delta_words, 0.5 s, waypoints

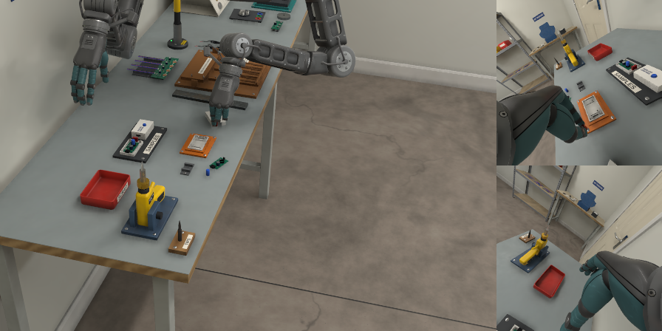R -343 831 1492, 0 100 0, -22 0 -98, 96, tips 15 -12 123, 21 106 124, 4 106 125, -13 107 122. L -51 1012 1655, -9 99 6, 18 -4 98, 0, tips 15 -35 125, 17 -51 125, 6 -44 67, -10 -41 59. Base. Camera 1869, 2 57 82, 100 -4 0

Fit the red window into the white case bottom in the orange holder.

R right 0 L left 19 down 12 near 21 tipaway 9 ccw 3 tipleft 5 open 1t501489497i501503498m500499498r500499499 B500500500
